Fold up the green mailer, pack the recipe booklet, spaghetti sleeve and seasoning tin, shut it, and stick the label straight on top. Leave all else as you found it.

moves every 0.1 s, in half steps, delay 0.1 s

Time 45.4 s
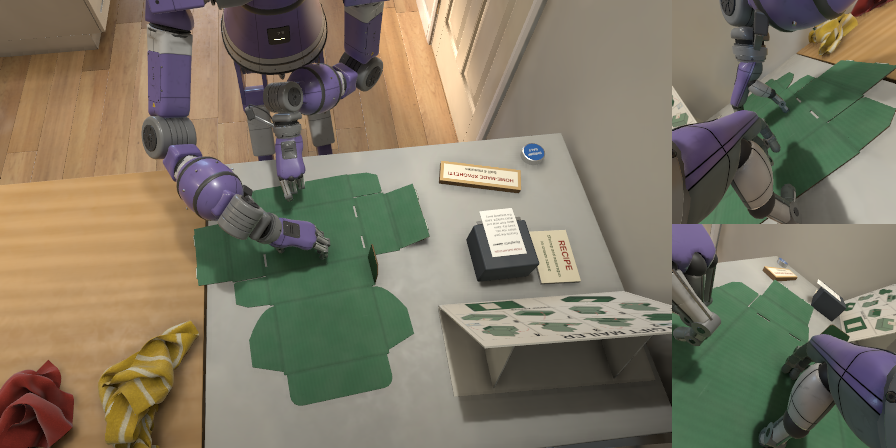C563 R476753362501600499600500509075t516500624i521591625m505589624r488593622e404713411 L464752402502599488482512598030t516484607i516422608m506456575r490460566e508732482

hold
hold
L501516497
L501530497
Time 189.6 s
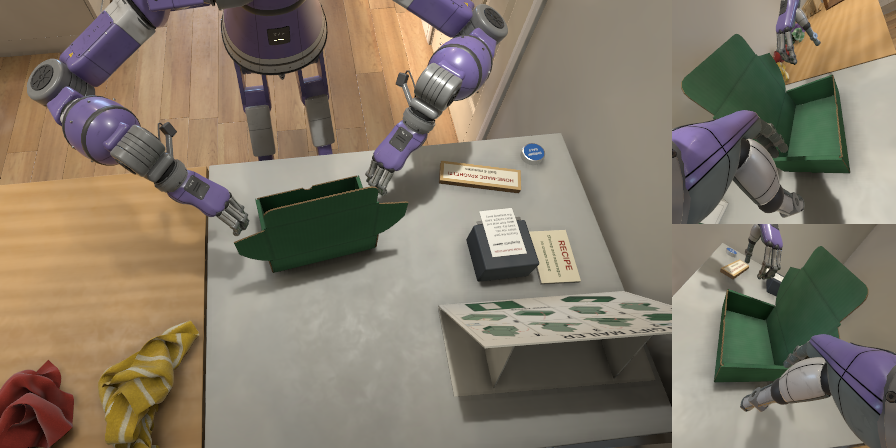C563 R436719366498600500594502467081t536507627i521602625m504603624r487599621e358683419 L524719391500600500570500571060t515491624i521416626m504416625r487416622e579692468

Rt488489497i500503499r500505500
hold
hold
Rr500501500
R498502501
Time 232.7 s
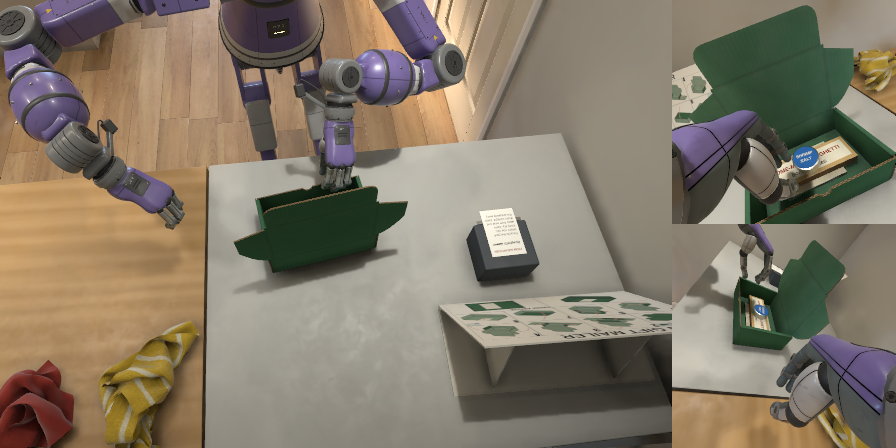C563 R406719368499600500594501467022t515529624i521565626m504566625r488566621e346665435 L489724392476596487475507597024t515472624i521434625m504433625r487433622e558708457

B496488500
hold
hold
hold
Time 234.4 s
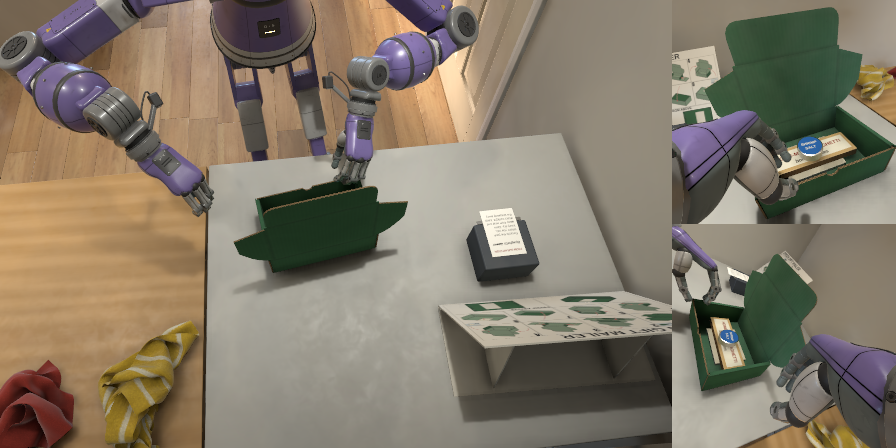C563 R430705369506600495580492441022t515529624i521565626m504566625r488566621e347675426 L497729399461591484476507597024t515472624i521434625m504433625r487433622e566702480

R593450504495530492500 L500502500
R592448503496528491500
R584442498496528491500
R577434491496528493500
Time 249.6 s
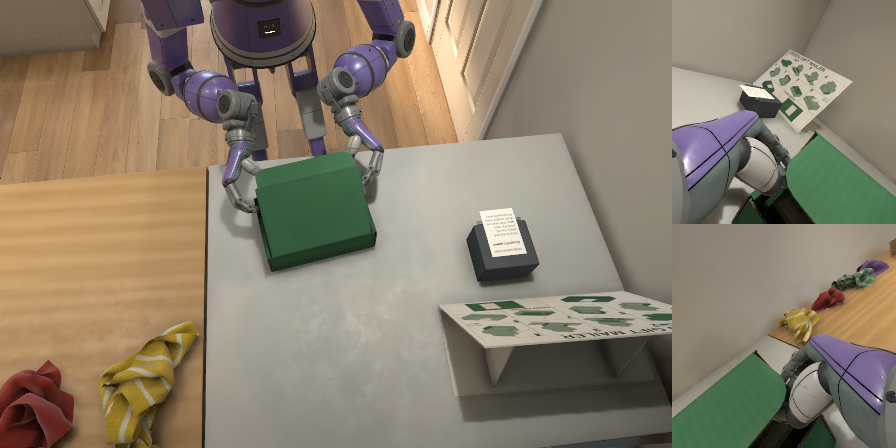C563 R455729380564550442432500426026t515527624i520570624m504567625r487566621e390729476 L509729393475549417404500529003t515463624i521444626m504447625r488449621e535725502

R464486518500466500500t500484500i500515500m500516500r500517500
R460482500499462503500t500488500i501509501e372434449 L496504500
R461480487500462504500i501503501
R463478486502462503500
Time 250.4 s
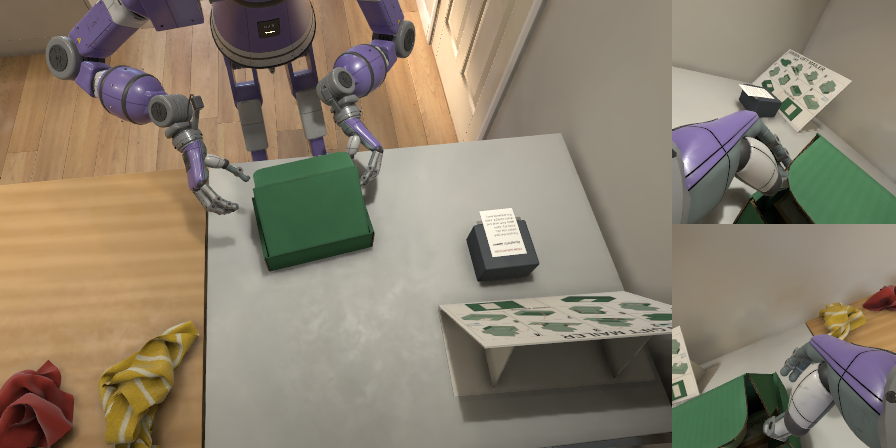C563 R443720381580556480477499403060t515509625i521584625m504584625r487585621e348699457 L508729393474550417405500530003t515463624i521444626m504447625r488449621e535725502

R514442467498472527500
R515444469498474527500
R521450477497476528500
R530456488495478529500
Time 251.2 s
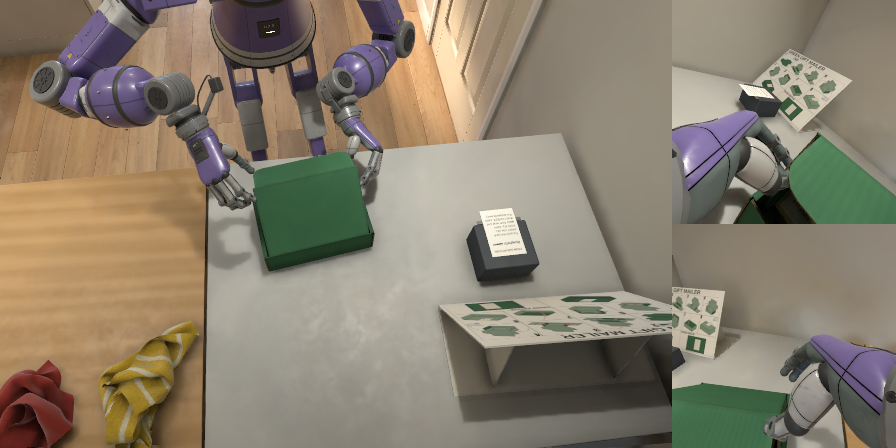C563 R454703376553585498511490401060t515509625i521584625m504584625r487585621e355688423 L508729393474550417405500530003t516463625i521444626m504447625r488449621e535725502

R559494526487490535500
R557512533488492536500e598512437
R556532543491494537500
R551544546493496533500
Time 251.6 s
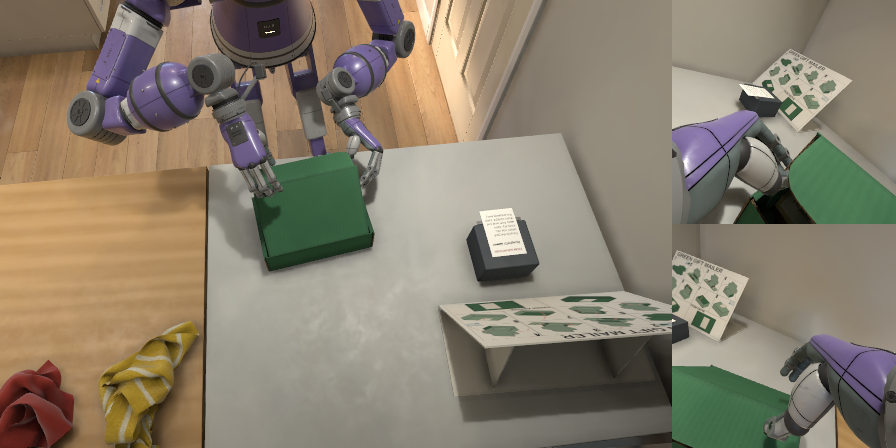C563 R467705383526596492522486403060t515509625i521584625m504584625r487585621e380693406 L508729393474550417405500530003t516463625i521444626m504447625r488449621e535725502

R535534532495496522500
hold
hold
R497500499
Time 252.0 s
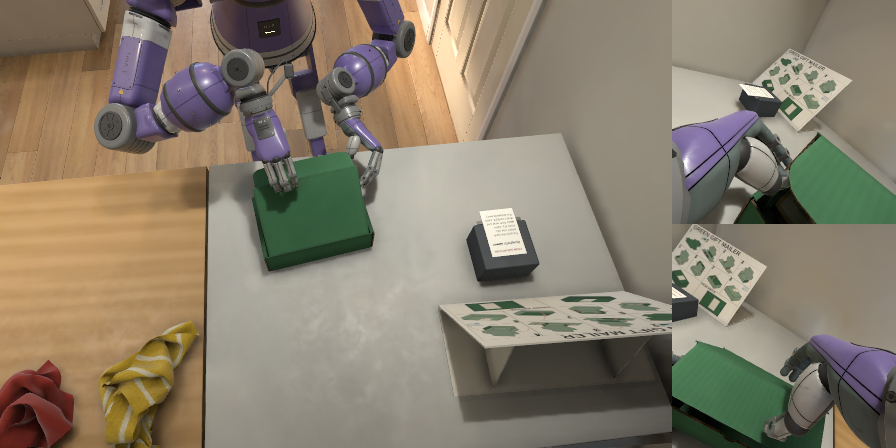C563 R471709387517598490525486404060t515509625i521584625m504584625r487585621e389696403 L508729393474550417405500530003t516463625i521444626m504447625r488449621e535725502

R498502501
R494510499499500498500
R492520498497502499500
R491524497497502499500
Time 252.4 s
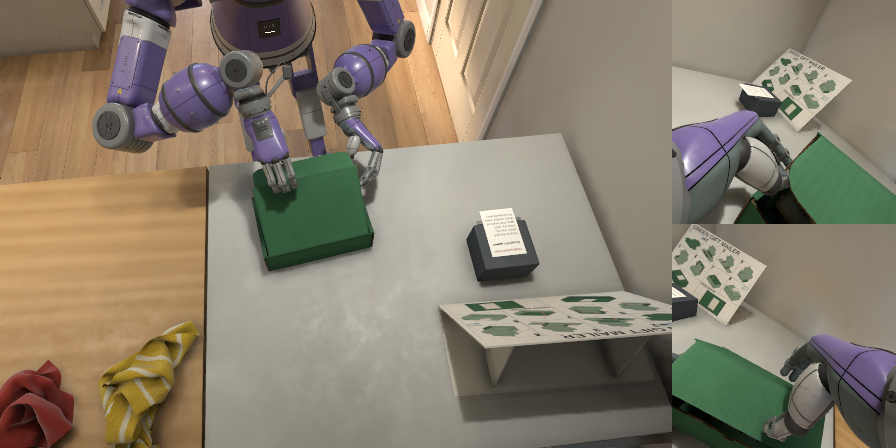C563 R471710387517598489525485404060t515509625i521584625m504584625r487585621e387696404 L508729393474550417405500530003t516463625i521444626m504447625r488449621e535725502

R491522497497500499500
R492514498
R497506499 Lt500494498i499507497m500500501
Lt500498499i500502499m500500501
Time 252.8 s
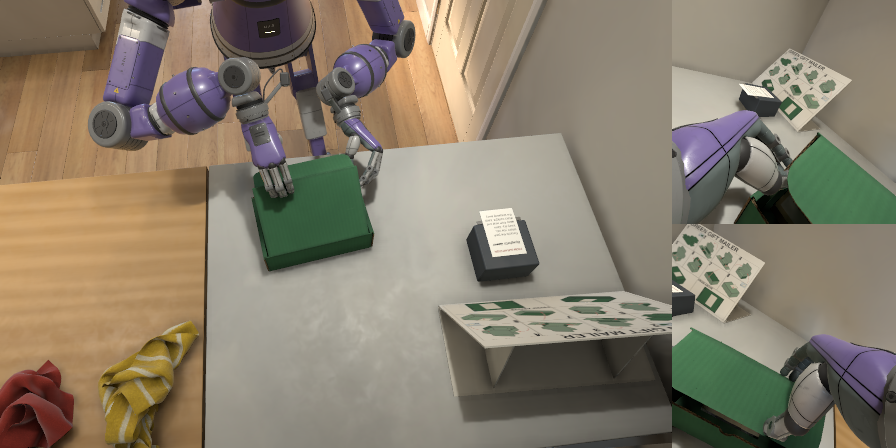C563 R469714386517598488524484404060t515509625i521584625m504584625r487585621e384698407 L508729393474550417405500530003t516463625i521444626m504447626r488449621e535725502

Rm499500500 Lt500501500i500499500m500499500r500499500
Lt500501500i500499500m500499499r500498500
Lt500502500i500498500m500498499r500497500
Rt499500499 Lt500503500i500498500m500497500r500497500
Lt500505500i500494500m500492500r500493500
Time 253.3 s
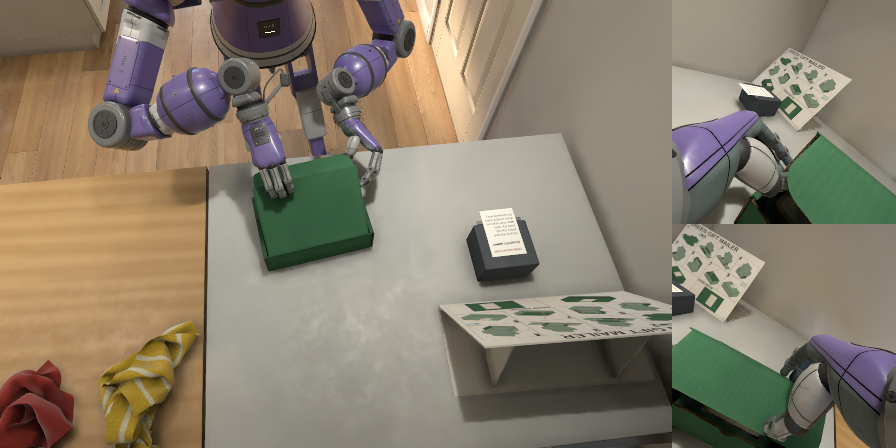C563 R469714386517598488524484404060t515509624i521584625m504585625r487585621e384698407 L508729393474550417405500530008t516466625i521441626m504445625r488446621e535725502

Lt500507500i500491499m500490500r500490500
Rm500499501 Lt500504500i500494499r500490501
Rt500500501 Li500498500
Lt499500500
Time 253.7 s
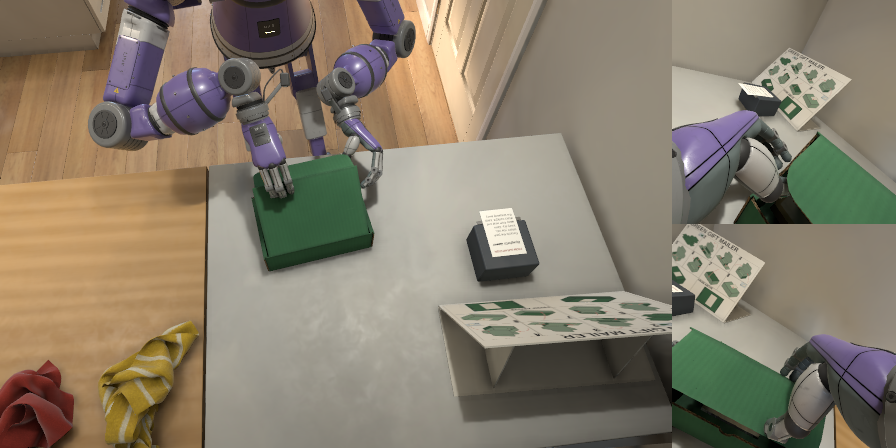C563 R469714386517598488524484404060t515509624i521584625m504585626r487585621e384698407 L508729393474550417405500530022t516471625i521434625m504435625r488435622e535725502

hold
L502500503500502500500
L504496521500514500500
Rm501499500 L510492538500528500500t500496500i500504500m500503500r500503500
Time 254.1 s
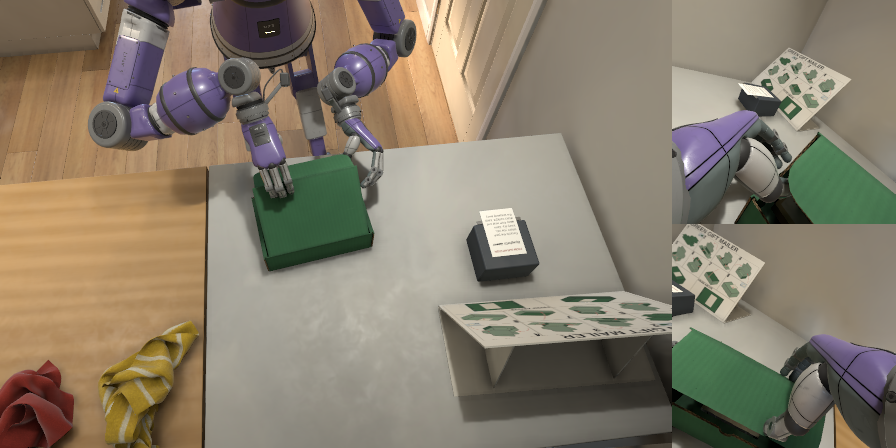C563 R469714386517598488524484404060t515509625i521584625m504585626r487585621e384698407 L508729395471550419406500534022t515472625i521434626m504435625r488434622e538723504

L527490535503536498500t500497499i500503499m500501499r500505500
Rt500500499m500499499 L540490517507536496500t501493498i499505498m500502499e618406517
Rm500499499 L546490509508538495500t500499500i500501500m500501500e616390504
L545492504508538495500t500497500i500502500e602384499
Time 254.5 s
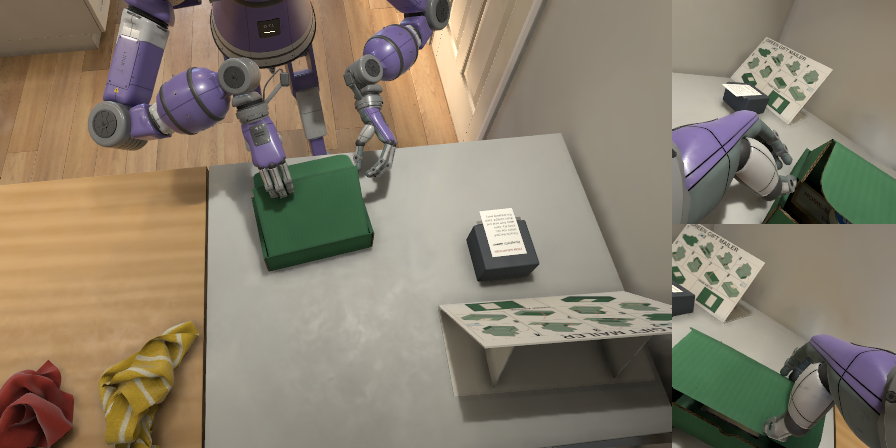C563 R469714386517598488524484404060t515509624i521584625m504584625r487585621e384698407 L515727400452554431418501558013t515466623i521439625m504437625r488439622e561705509

L539494498507536493500t500494499i500504500m500502500e582392487
Rt500500501 L533494488507534488500t500500501i500501500m500501500
L525498477507534486500t500501500
R500500500 L520500468508534483500t500504501m500501501
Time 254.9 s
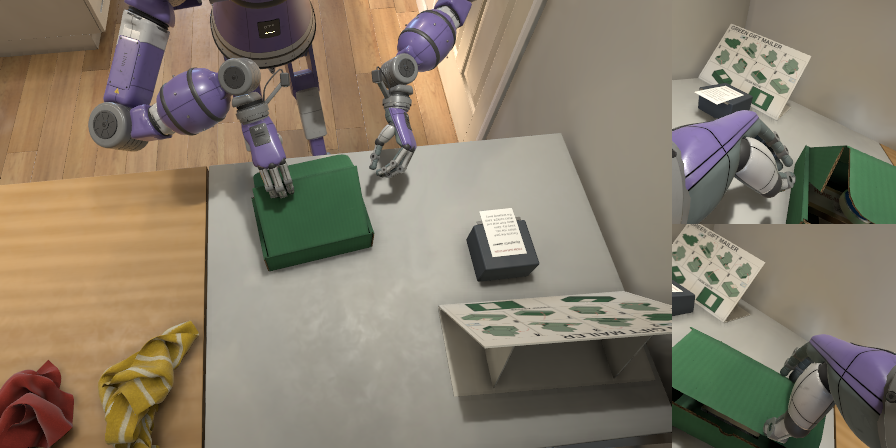C563 R469714386517598488524484404061t515509625i521584625m504585625r487585621e384698406 L521727399440562448436502577010t515465624i521441625m504438625r488439622e575685504

L515500464507534481500t500502500
Rt500501500 L515500464505534482500m500501500
L516500466505534482500
L515500464507534481500
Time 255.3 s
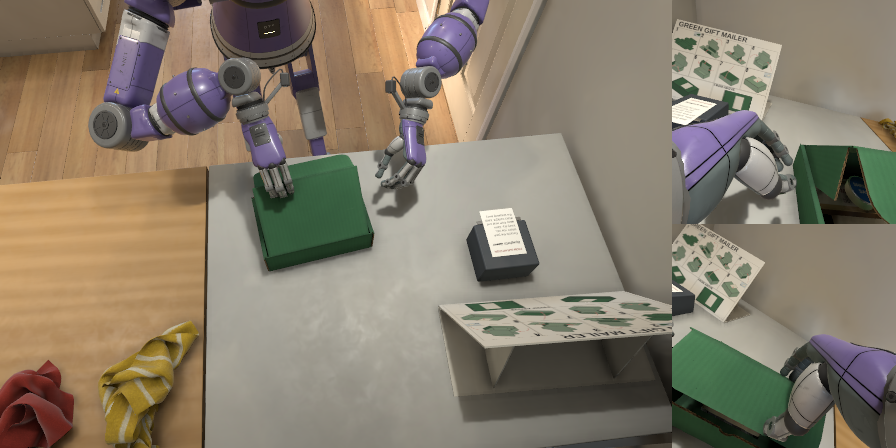C563 R469714386517598488524484404060t515509625i521584625m504585625r487585621e384698406 L525727392439571467458506590012t515467624i521440625m504439625r488439622e579678495

L513502465507532481500
L512500464505534482500
Rt500500499 L513500465505534482500
Rm500498501 L513500465505534482500
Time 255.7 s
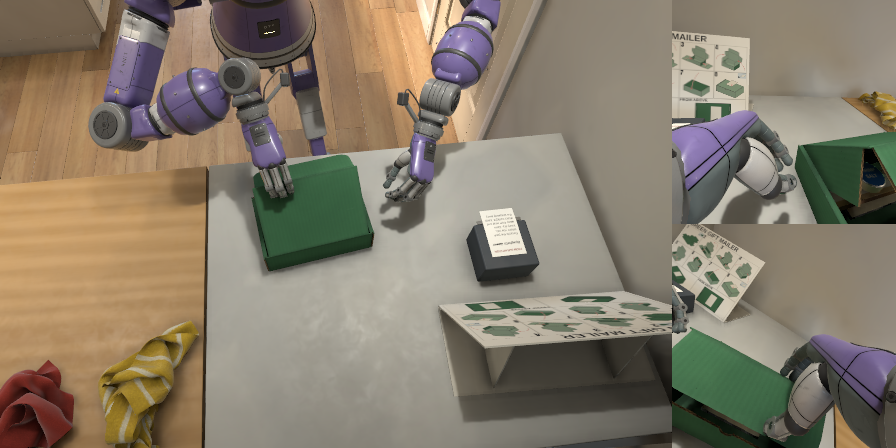C563 R469714386517598488524484404060t515509625i521584625m504585625r487585621e384698406 L528728385443580484481506598012t515467624i521440625m504439625r488439622e580675484

L513500465507534481500
L511502465507534481500
L509502466504534481500
Rt500500501m499498500 L506502465503534482500
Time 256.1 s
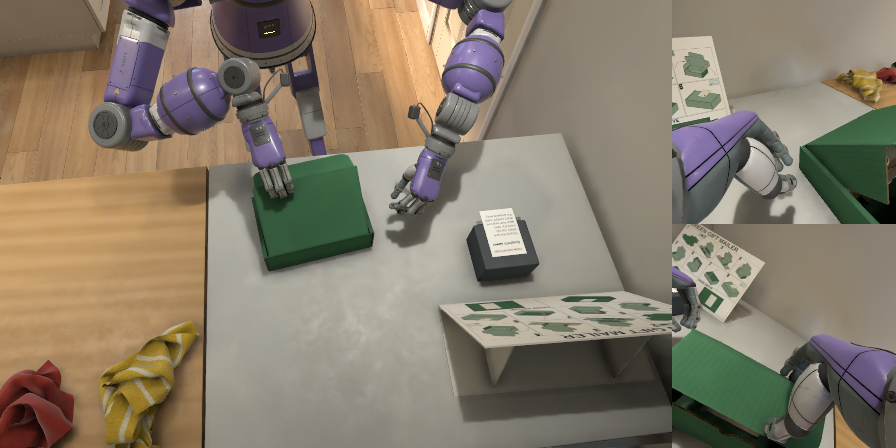C563 R469714386517598488524484404060t515509624i521584625m504584626r487585621e384698406 L530728379451587499504503600012t515467624i521440625m504439625r488439622e578676475

L499502465501534483500
L490502466496534483500
Rm500498499 L483504466492534484500
L479506464490534485500
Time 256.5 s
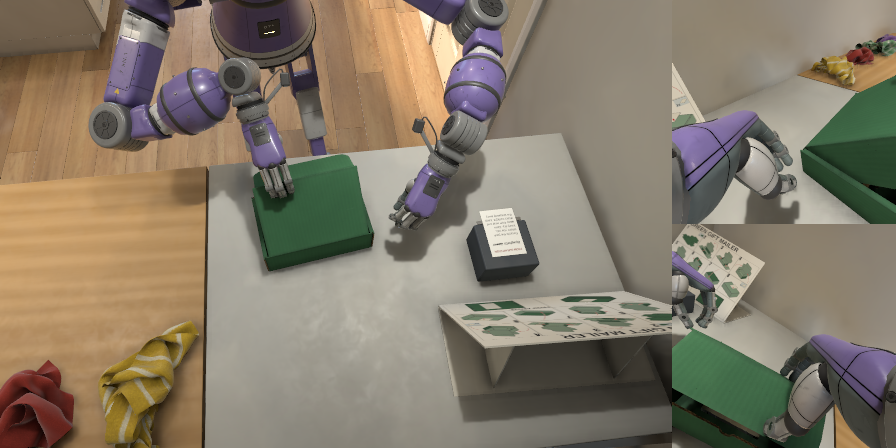C563 R469714386517598488524484404060t515509625i521584625m503584626r487585621e384698406 L530729372463592509529502596012t515467624i521440625m504439625r488439622e574679463

L477508465489534486500e474504448
L476506466489536486500
L477506467490534485500
Rt500501499m501499500 L476508466490534485500
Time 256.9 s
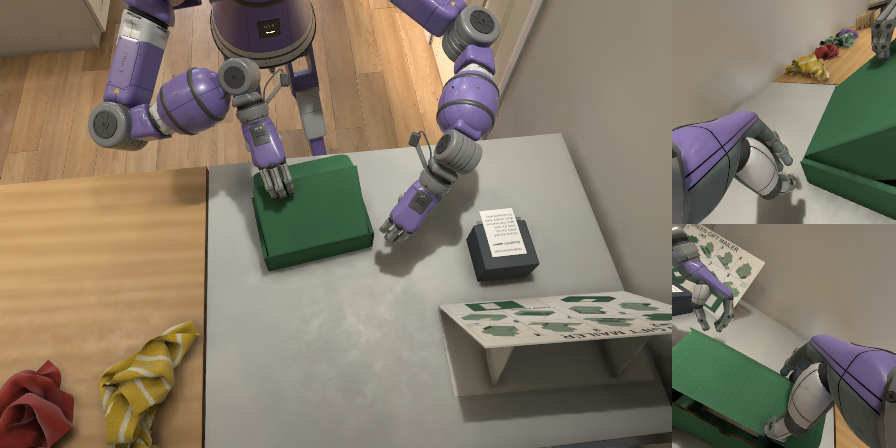C563 R469714386517598488524484404060t515509625i521584625m504584625r487585621e384698407 L525731364477597510555505583012t515467624i521440625m504439625r488439622e567680450

L476506466489534486500
L476506466489534486500
L476506466489534486500
L476506466490534485500
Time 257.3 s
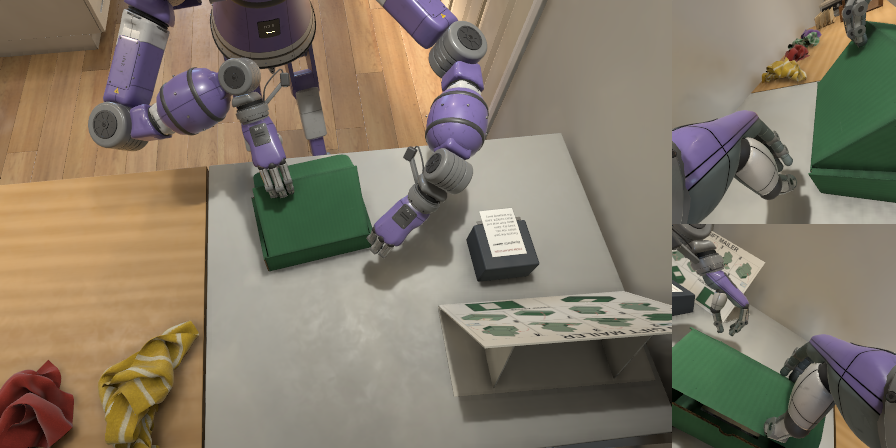C563 R469714386517598488524484404060t515510624i521584625m504584625r487585621e384698407 L520732356489599506575505566012t515467624i521440625m504439625r488439622e558681439

Rt500500501 L477508467491532487500
L471508469490532488500
L454512473491526489500
Rm499499500 L434514478495516492500
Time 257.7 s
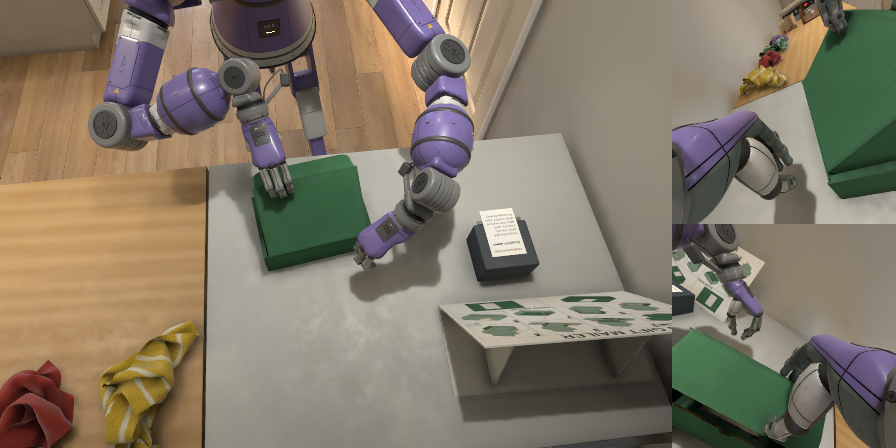C563 R469714386517598488524484404060t515510625i521584625m504584625r487585621e384698407 L513734350498600501588501547012t515467624i521440625m504439625r488439622e548680430

L414518484498508497500e457502470
Rt500499500 L399520487499502498500
L393522488
L397522492
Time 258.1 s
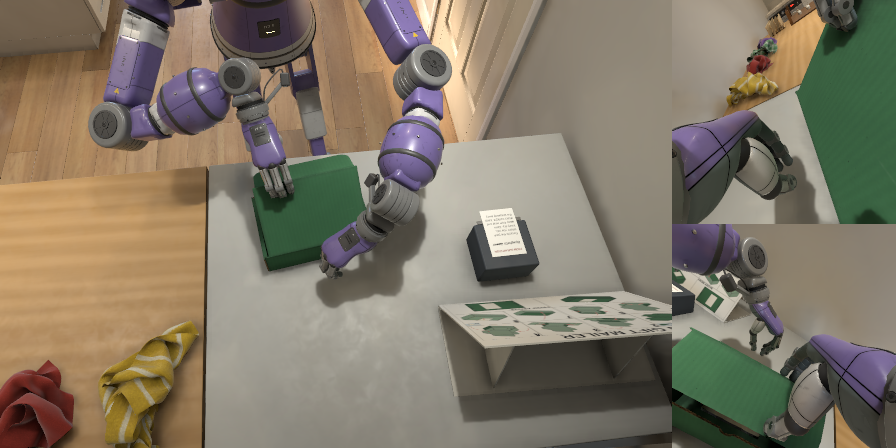C563 R469714386517598488524484404060t515509625i521584625m504584625r487585621e384698407 L496738347500600500590500544012t515467624i521440625m504439625r488439622e541681425

L437512495
Rt500500499
Rm501499500 L500500500
hold
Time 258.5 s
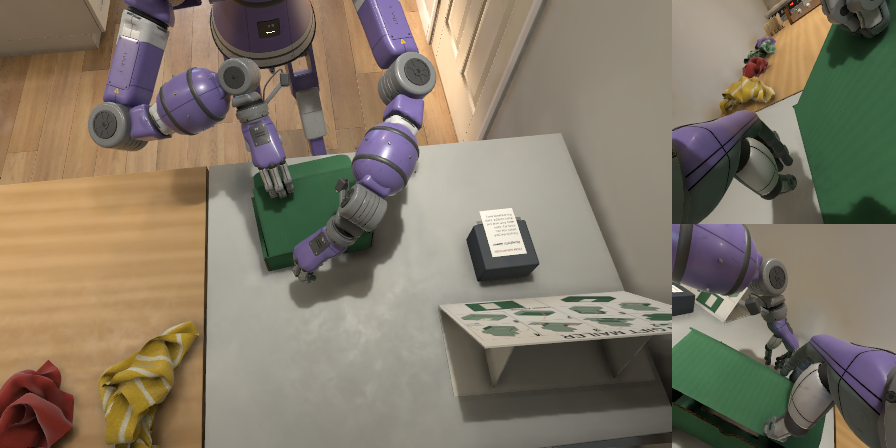C563 R469714386517598488524484404060t515509624i521584625m504584625r487585621e384698407 L485740346500600500590500544012t515467624i521440625m504439625r488439622e533683423

hold
hold
Rt500500501 L499502510
L496504519
L495506522
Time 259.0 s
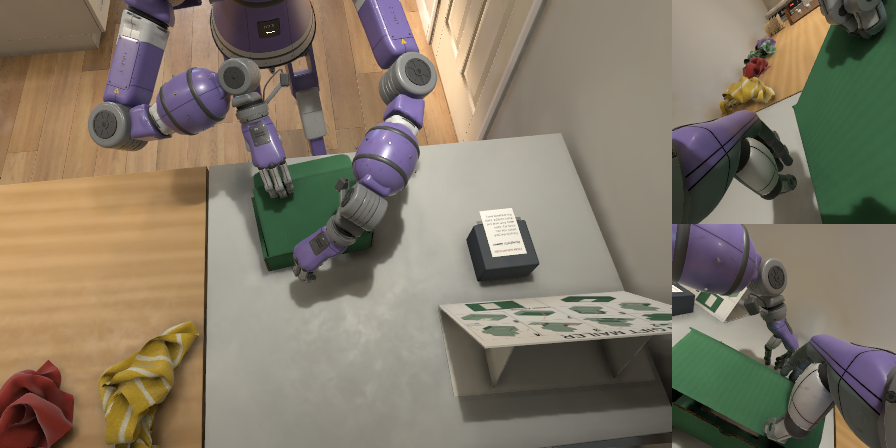C563 R469714386517598488524484404060t515509624i521584625m504584625r487585621e384698407 L484740348500600500590500544012t515467624i521440625m504439625r488439622e535684424

R500502500 L495506522
R502510496m499499500 L498504516
R505518492497502499500 L499502506
R506522487
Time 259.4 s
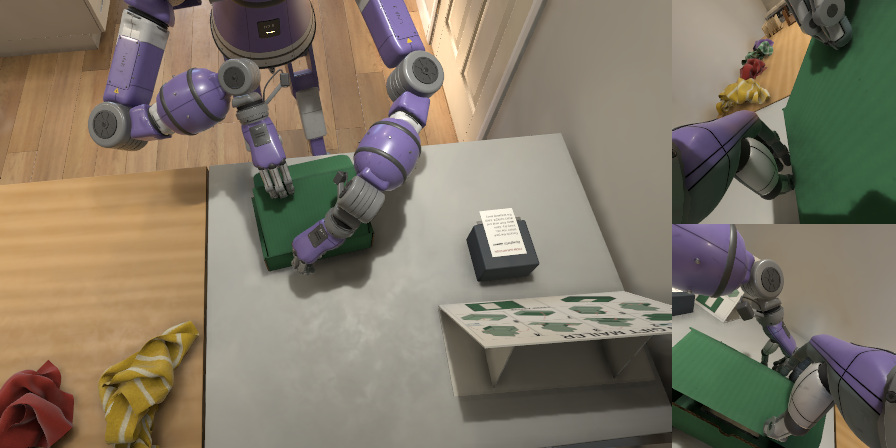C563 R469715385517598487524483404061t515508625i521584625m504584625r487585621e384698407 L483741352500600500590500544012t515467624i521440625m504439625r488439622e538685426

R506524480i500499500r500498500
R505524478499500498500t501506500i500497500m500498500r500494500 L500500500
R504522481497500499500t501508500i500496500
R505520485494500499500t501509500r500499500e493500504
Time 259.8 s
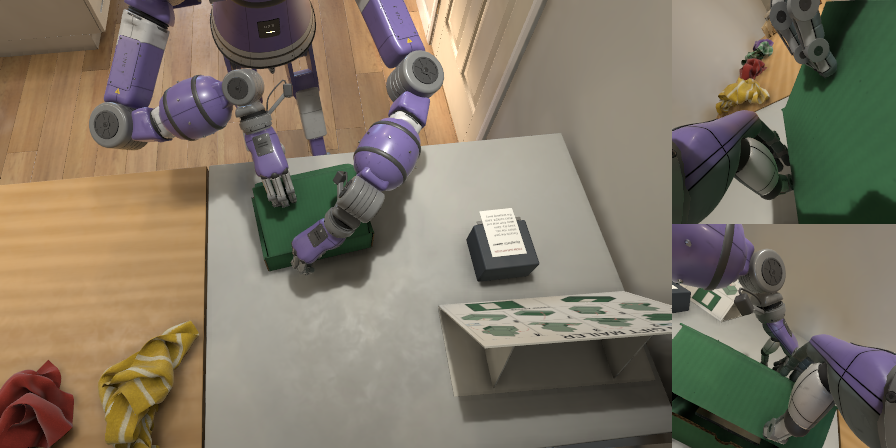C563 R470719382518597486523482405061t515507625i521583625m504584625r487582621e383699408 L483741352500600500590500544012t515467624i521440625m504439625r488439622e537685426

R503522491491500497500m500498500
R498528501482500495500i500497500m500497500r500499500
R496536512474500493500t501504500i500498500r500499500
R495536518469500492500t500502500i500499500m500499500
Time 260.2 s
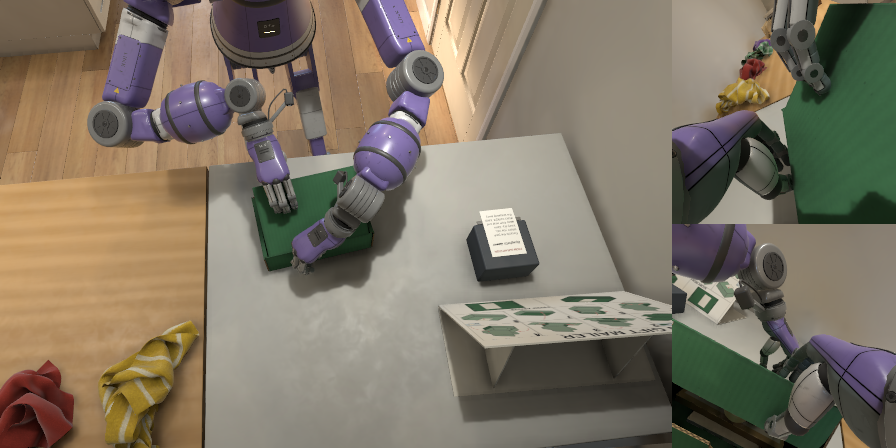C563 R471723381520595476523471407055t515511625i521580625m504582625r487582621e380702412 L483741352500600500590500544012t515467624i521440625m504439625r488439622e537685426

R495536518469500492500t500501500
R495532515471500492500i500501500
R496526512478500495500t500501500e489516524
R499516513494502502500t500501500
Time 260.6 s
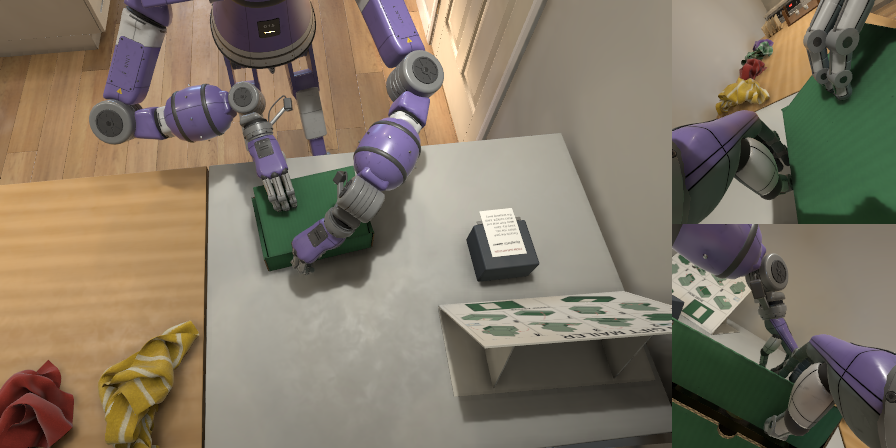C563 R470729383525586456521451416057t515510625i521581625m504583625r487582621e377707420 L483741352500600500590500544012t515467624i521440625m504439625r488439622e537685426

R499508513507504507500t500499500m500500499r500501500
R500502512515504512500i500499500m500500499r500501500
R500502514519504514500t500499500i500499500m500499500 L504496500
R498504511525502513500t500499500i500501500m500500501r500501500 L531474497
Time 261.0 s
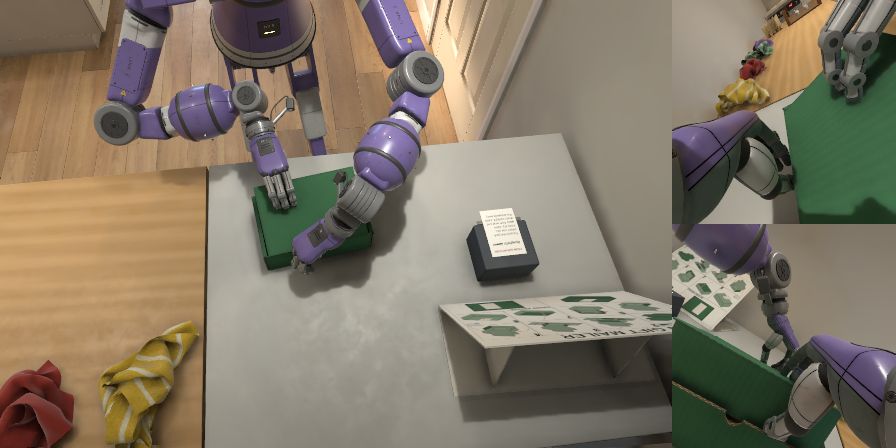C563 R470730386520589458522454414061t515509625i521584625m504586625r487584621e379708419 L483741352500600500590500544012t515467624i521440625m504439625r488439622e537685426

R500504507533502510500t500498500i500501500m500502500r500503500 L561450494
R499506503537502509500i500501500m500501500e516488478 L576442508e552468519
R499510503537500509500t500499500i500501500 L577450527e564472533
R499510503533498510500 L578454540e568478542
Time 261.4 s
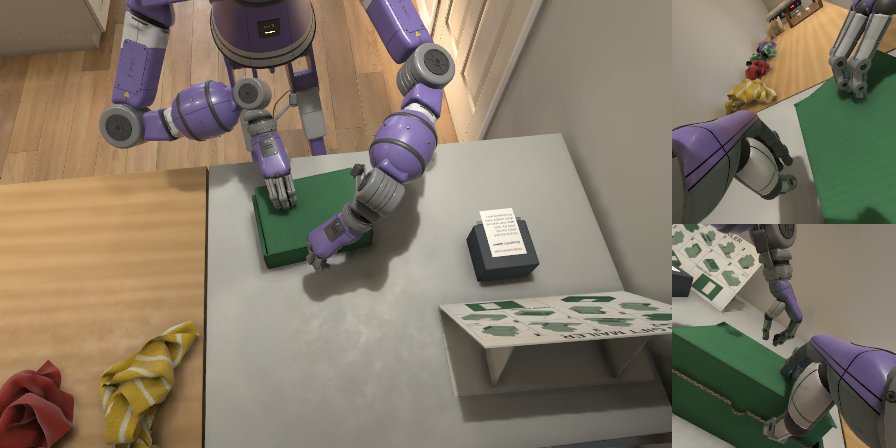C563 R469731388513597478523476406065t515507625i521585625m504589625r487586621e383707415 L494733352500600500590500544012t515467624i521440625m504439625r488439622e544681428

R501512502530500509500 L579456545e566480548
R500512500523500506500 L582456547
R500514500514500503500m500496500 L581454545
R500512500 L581454545
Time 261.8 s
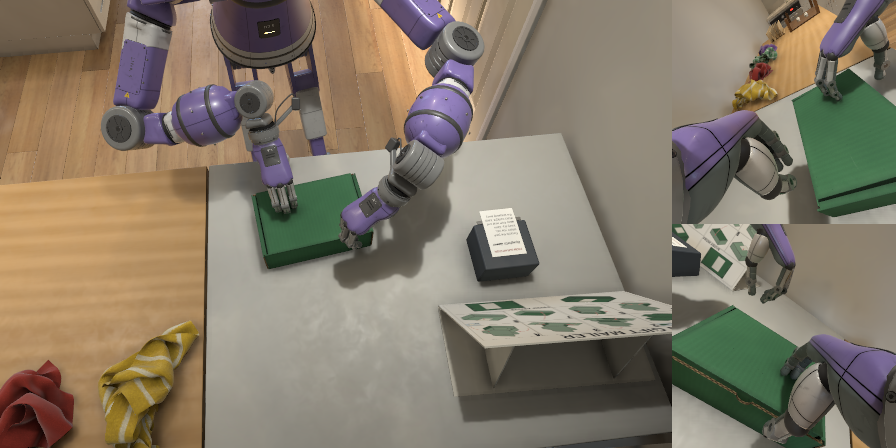C563 R469734389507600499524497403066t515507625i521586625m504590625r487587621e386705412 L511723360500600499590500544012t515467624i521440625m504439625r488439622e559676437

R499512503503500501500m500495501 L575458542
L546476527
R499504498500498500500t500502500i500497500r500497500
R494494487500484500500t500507500i500491500m500492500r500491500
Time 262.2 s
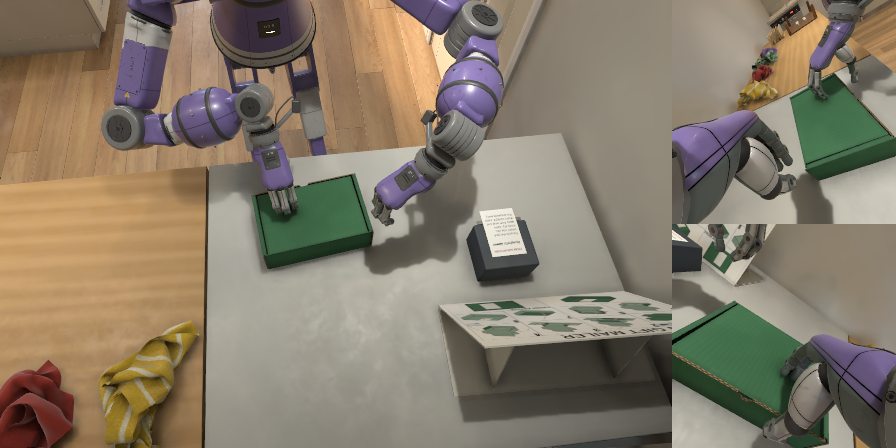C563 R469735389507600501524499403065t515507625i521586625m503588625r487587621e386706412 L526715369500600499590500544012t515467624i521440625m504439625r488439622e568673447

R491484475501470502500t500511500i500488500m500488500r500488500 L499500498
R490474466498462501500t500511500i500488500m500488500r500488500
R491472468498460501500t500510500i500489500m500488500r500489500
R491472468498460501500t500510500i500495500m500495500r500495500
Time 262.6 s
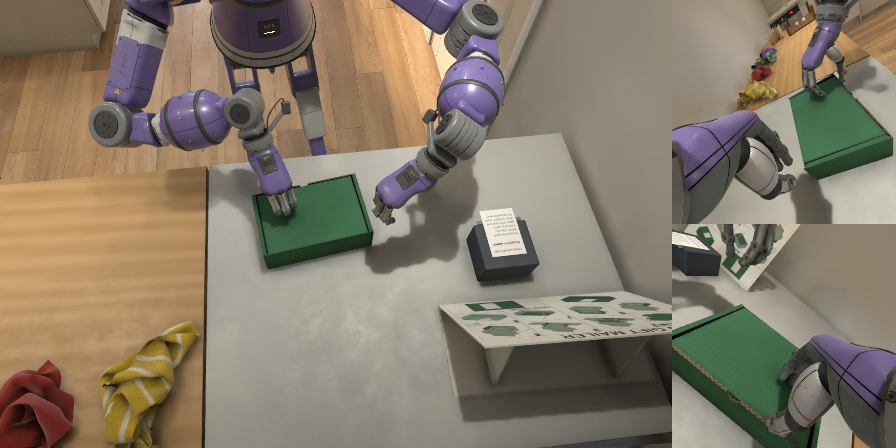C563 R467731384505600502545500411040t515518625i521572625m504575625r487573621e378698410 L526715368500600500590500544012t515467624i521440625m504439625r488439622e567673447

R491472468498462501500t500503500i500496500m500494500r500496500
R491472468497462499500t500504500
R491472468497462499500t500503499i500497500m500498500
R488472467498462501500t500503500i499500500m500499500e481458489
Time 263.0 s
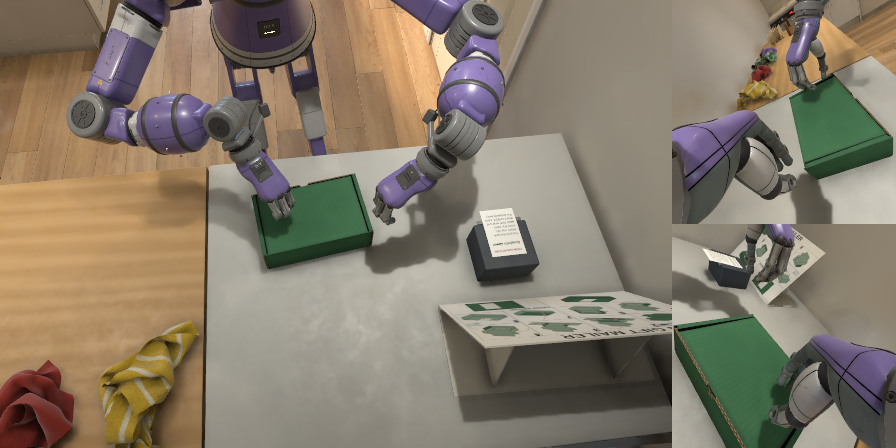C563 R465725377504600502569499427027t515525625i521567625m504567626r487568621e373691408 L526715368500600500590500544012t515467624i521440625m504439625r488439622e567673447

R489474469498462501500t500501500
R491474468498460501500i500501500
R491474468498460501500
R491472468498462501500
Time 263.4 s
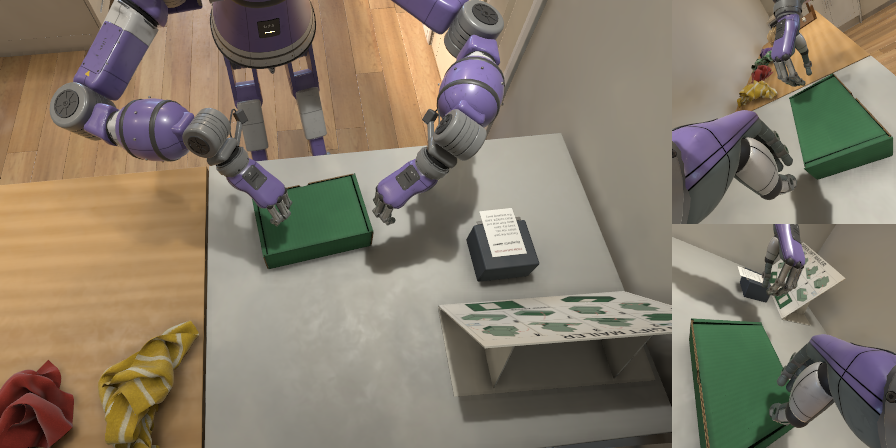C563 R463720371502600501586499450025t515527625i521567625m504567626r487567621e371683405 L526715368500600500590500544012t515467624i521440625m504439625r488439622e567673447

R489472469497462502500
R489474469497460502500
R490476470498464501500
R495486482501478502500
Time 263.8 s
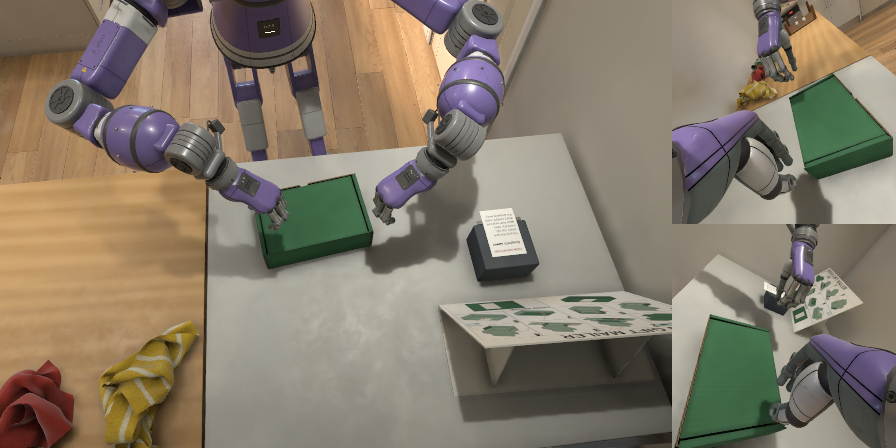C563 R460714364501600500597499476025t515527625i521567625m504567626r487567621e373680402 L526715368500600500590500544012t515467624i521440625m504439625r488439622e567673447

hold
R500500500498498501500
hold
hold
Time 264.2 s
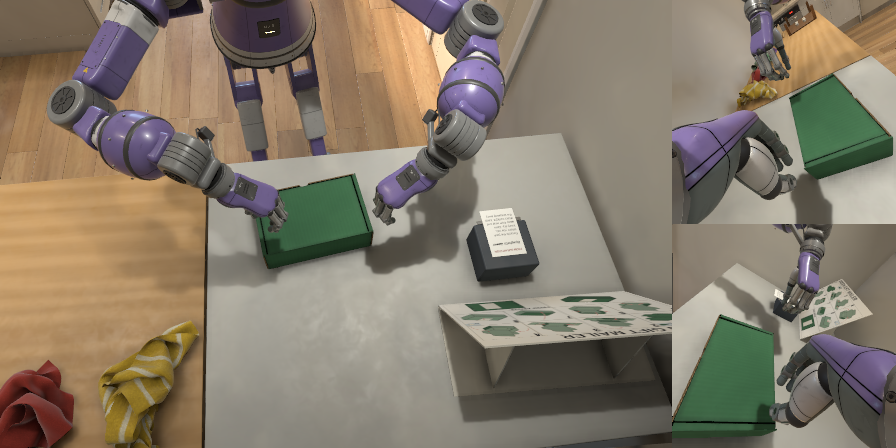C563 R460713362500600500599500483025t515527625i521567625m504567626r487567621e374679402 L526715368500600500590500544012t515467624i521440625m504439625r488439622e567673447

L524500508493488504500t500503500i500496500m500497500r500496500
L548500519484474508500t500507500i500493500m500493500r500493500
L562500527480468510500
L559500526480468510500e538496585
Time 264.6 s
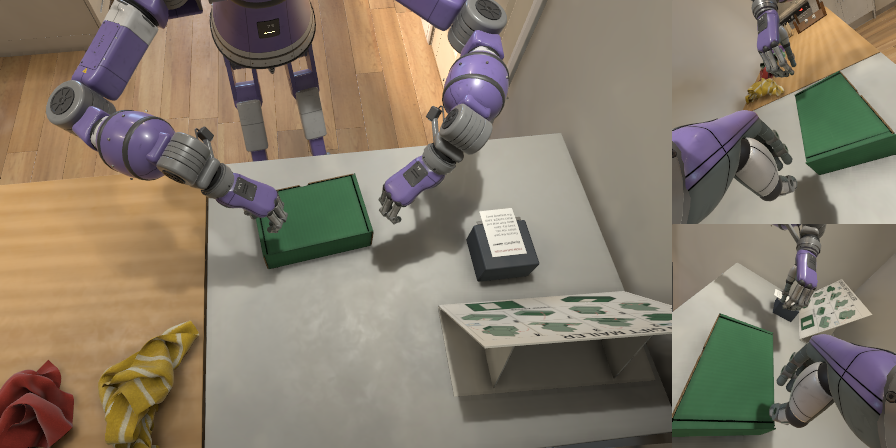C563 R460713362500600500599500483025t515527625i521567625m504567626r487567621e374679402 L532715370497600493584507554021t515471624i521435625m504435625r488434622e573674458

L558502524480468510500e532490584
L558502524481468512500
L557502523483468511500
L557502523482468509500
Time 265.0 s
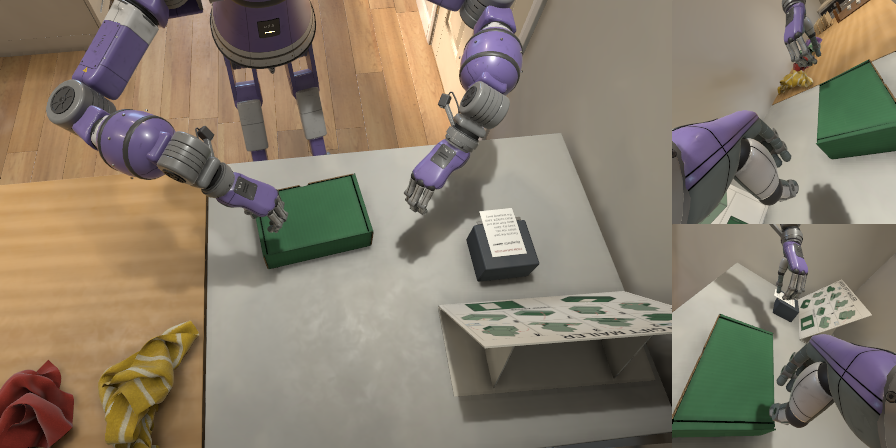C563 R460713362500600500599500483025t515527625i521567625m504567626r487567621e374679402 L544715375492597478568521570026t515474624i521433625m504432625r488432622e579672475

L558502524480468510500
L558500524480468510500
L556502524482470509500
L556502524482468509500
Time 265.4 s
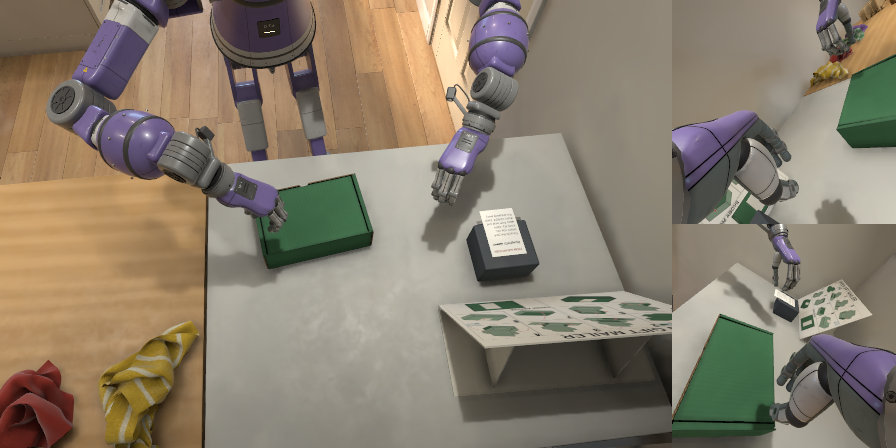C563 R460713362500600500599500483025t515527625i521567625m504567626r487567621e374679402 L557715379492593463548536580026t515474624i521433625m504432625r488432622e582668489

L555502522480468510500
L555502522481470512500
L541502516487476509500
L529502512491482504500
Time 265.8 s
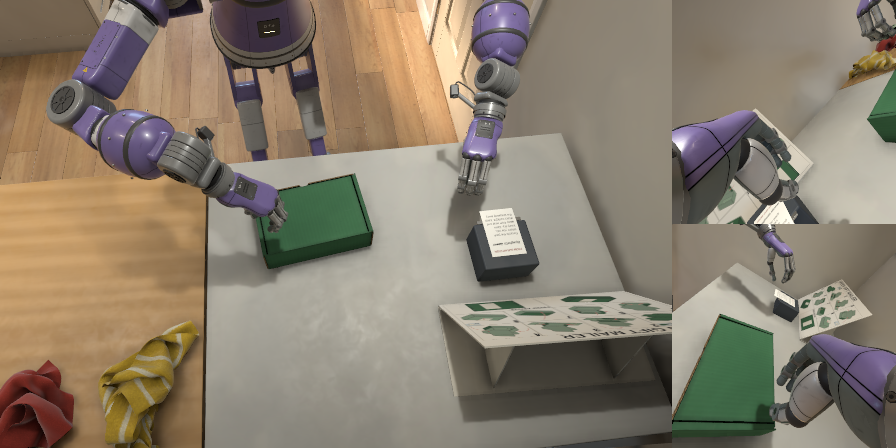C563 R460713362500600500599500483025t515527625i521567625m504567626r487567621e374679402 L568715383495586450526550583026t515474624i521433625m504432625r488432622e582663498

L523502509492488503500
L523502509493488504500
L523502509492488505500e493520519
L528502510489486505500
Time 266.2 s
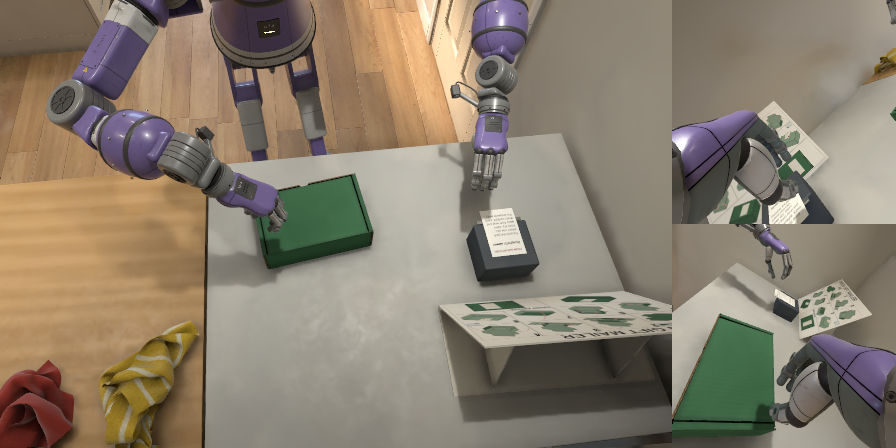C563 R460713362500600500599500483025t515527625i521567625m504567626r487567621e374679402 L573715385498583445515555582026t515474624i521433625m504432625r488432622e581665501

L534504516489482505500
L537502517489480505500
L541500516485476507500e485538531
L548502519484472508500e478550533
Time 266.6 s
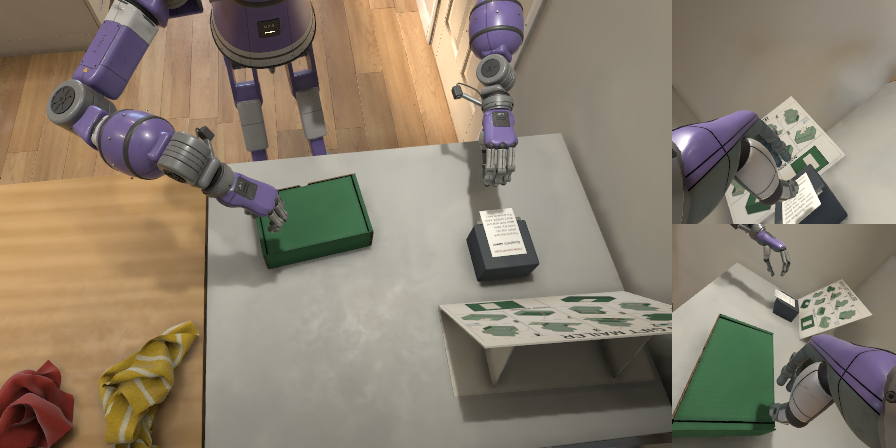C563 R460713362500600500599500483025t515527625i521567625m504567626r487567621e374679402 L580715387502579438503562579026t515474624i521433625m504432625r488432622e579672507

L539504516488478508500e483538525
L517500508495490503500e492516510
hold
hold
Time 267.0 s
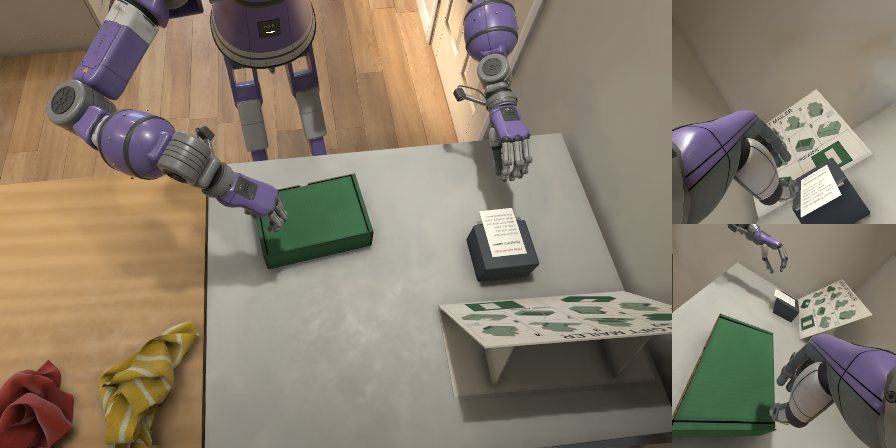C563 R460713362500600500599500483025t515527625i521567625m504567626r487567621e374679402 L587716390507574434490567574026t515474624i521433625m504432625r488432622e576677511

hold
hold
L502524499489500498500
L502548496479498497500
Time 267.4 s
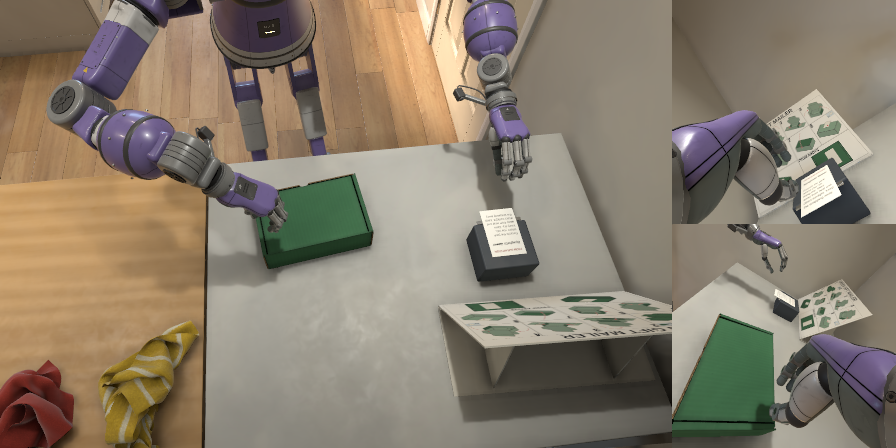C563 R460713362500600500599500483025t515527625i521567625m504567626r487567621e374679402 L587715389507574433491567573026t515474624i521433625m504432625r488432622e576677511

L501566494475498497500
L500566493473500496500e357676454
L499570487475500497500e360638426
L500560467480500499500e401584409
